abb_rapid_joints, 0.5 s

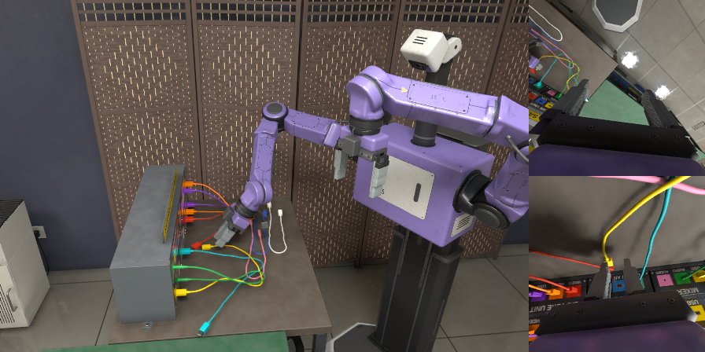R joints 117 66 42 119 -115 -71 113, 537 -350 45, 55 -26 -79, 41 91 0, 26. L joints 151 23 65 88 5 -120 97, 417 75 409, 0 0 -100, 0 100 0, 94. Torso joints 750. Camera 1051 575 821, -53 -71 -46, -81 59 1
T_ROB_R: MoveAbsJ [116.7,66.1,41.7,118.9,-115.0,-70.7,113.3], vmax, fine, tool0;
T_ROB_R: g_MoveTo 25.9;
T_ROB_L: MoveAbsJ [150.7,23.3,64.7,88.1,4.7,-120.3,96.6], vmax, fine, tool0;
T_ROB_L: g_MoveTo 94.0;
Set_torso [750.2];

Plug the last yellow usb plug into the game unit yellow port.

T_ROB_R: MoveAbsJ [117.1,67.1,41.6,116.7,-116.3,-63.6,103.3], vmax, fine, tool0;
